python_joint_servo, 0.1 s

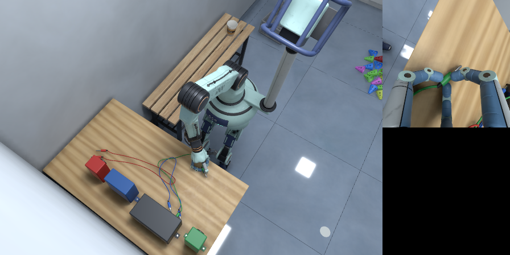R joints 3 49 134 -55 -37 49, 364 102 6, 26 48 -84, 96 -5 27, 16, tips 0 -15 132, 15 9 132, -13 9 132. Torso joints 309. Base. Camera 861 333 1551, -39 -25 -89, -57 82 2
arm.servo_j([0.056, 0.859, 2.337, -0.963, -0.653, 0.848])
arm.gripper.move(0.016)
arm.move_thumb(0.000, -0.015, 0.132)
arm.move_index(0.015, 0.009, 0.132)
arm.move_middle(-0.013, 0.009, 0.132)
torso.move(0.309)
base.move(0.000, 0.000, 0.000)

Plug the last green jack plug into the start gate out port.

arm.servo_j([0.054, 0.880, 2.326, -0.946, -0.663, 0.826])
arm.gripper.move(0.015)
arm.move_thumb(0.000, -0.013, 0.132)
arm.move_index(0.014, 0.009, 0.133)
arm.move_middle(-0.015, 0.009, 0.132)
